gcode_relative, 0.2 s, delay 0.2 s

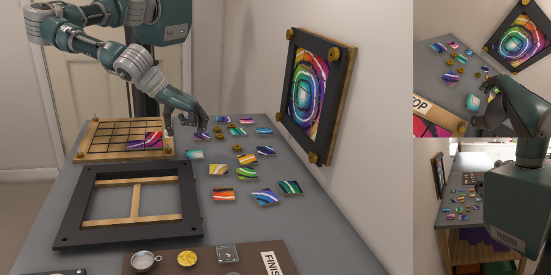R 497 -375 79, 6 6 -100, 71 70 8, 62, tips 15 8 124, 24 85 126, 6 85 126, -10 40 66, -21 39 60. Base. Camera 1009 -948 452, -54 71 -46, 79 62 2

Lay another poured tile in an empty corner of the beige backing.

G91 G1 X39.5 Y21.9 Z0.8 A-0.6 B0.7 C0.0 S62.2
